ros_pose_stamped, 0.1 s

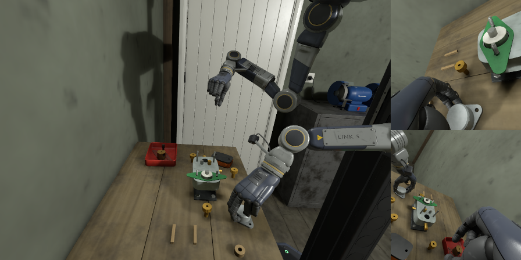R 396 -257 227, 16 27 -95, 48 82 31, 10, tips 15 29 125, 15 65 125, 6 43 74, -10 40 66, -21 39 59. L 361 127 22, 0 0 -100, -88 -47 0, 39, tips 15 -20 124, 24 -73 125, 6 -73 125, -10 -40 60, -21 -40 54. Base. Camera 534 518 430, -6 -92 -39, -100 4 6
right_pose: {position: {x: 0.3957, y: -0.2569, z: 0.2272}, orientation: {x: 0.257, y: 0.954, z: 0.150, w: 0.041}}
right_gripper: {position: 0.0105}
right_thumb: {thumb_x: 0.0151, thumb_y: 0.0289, thumb_z: 0.1246}
right_index: {index_x: 0.0150, index_y: 0.0653, index_z: 0.1250}
right_middle: {middle_x: 0.0063, middle_y: 0.0434, middle_z: 0.0738}
right_ring: {ring_x: -0.0097, ring_y: 0.0404, ring_z: 0.0662}
right_little: {little_x: -0.0211, little_y: 0.0389, little_z: 0.0594}
left_pose: {position: {x: 0.3609, y: 0.1270, z: 0.0222}, orientation: {x: -0.856, y: 0.516, z: 0.001, w: 0.000}}
left_gripper: {position: 0.0385}
left_thumb: {thumb_x: 0.0152, thumb_y: -0.0196, thumb_z: 0.1241}
left_index: {index_x: 0.0241, index_y: -0.0732, index_z: 0.1254}
left_middle: {middle_x: 0.0062, middle_y: -0.0730, middle_z: 0.1252}
left_ring: {ring_x: -0.0098, ring_y: -0.0396, ring_z: 0.0597}
left_little: {little_x: -0.0213, little_y: -0.0398, little_z: 0.0541}
base: {forward: 0.0000, left: 0.0000, turn_left: 0.000}

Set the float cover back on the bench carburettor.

right_pose: {position: {x: 0.3957, y: -0.2570, z: 0.2272}, orientation: {x: 0.257, y: 0.954, z: 0.150, w: 0.041}}
right_gripper: {position: 0.0101}
right_thumb: {thumb_x: 0.0152, thumb_y: 0.0279, thumb_z: 0.1246}
right_index: {index_x: 0.0148, index_y: 0.0649, index_z: 0.1249}
right_middle: {middle_x: 0.0062, middle_y: 0.0435, middle_z: 0.0740}
right_ring: {ring_x: -0.0097, ring_y: 0.0404, ring_z: 0.0663}
right_little: {little_x: -0.0210, little_y: 0.0382, little_z: 0.0586}
left_pose: {position: {x: 0.3608, y: 0.1265, z: 0.0298}, orientation: {x: -0.856, y: 0.516, z: 0.001, w: 0.000}}
left_gripper: {position: 0.0238}
left_thumb: {thumb_x: 0.0169, thumb_y: -0.0401, thumb_z: 0.1192}
left_index: {index_x: 0.0228, index_y: -0.0627, index_z: 0.1233}
left_middle: {middle_x: 0.0060, middle_y: -0.0641, middle_z: 0.1230}
left_ring: {ring_x: -0.0098, ring_y: -0.0406, ring_z: 0.0573}
left_little: {little_x: -0.0211, little_y: -0.0403, little_z: 0.0530}
base: {forward: 0.0000, left: -0.0002, turn_left: 0.000}
